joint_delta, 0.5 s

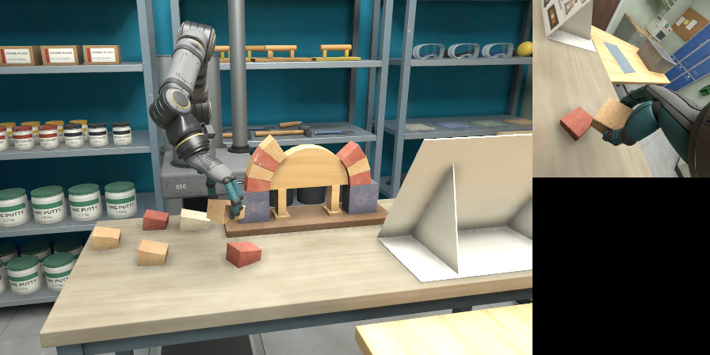R joints -11 35 -22 87 59 48 -75, 582 51 128, -7 10 -99, 81 59 1, 44, tips 13 11 104, 18 67 105, 4 68 105. Torso joints 582. Base. Camera 1329 -2 423, -94 17 -30, 18 98 -1

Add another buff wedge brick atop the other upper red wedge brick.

R469419582456374692233485t502528493i499483496m499488497 B500500500
